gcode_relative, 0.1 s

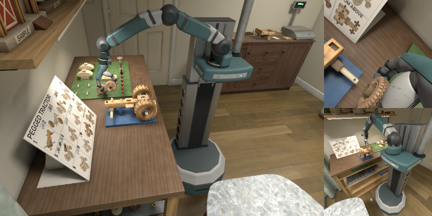R 40 -628 972, 0 50 -87, -1 -87 -50, 63, tips 15 7 124, 24 85 126, 6 85 125. Base. Camera 1069 -548 1560, -78 18 -59, 19 98 4

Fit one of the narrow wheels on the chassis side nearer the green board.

G91 G1 X0.1 Y-0.1 Z-5.2 A0.0 B0.0 C0.0 S48.4
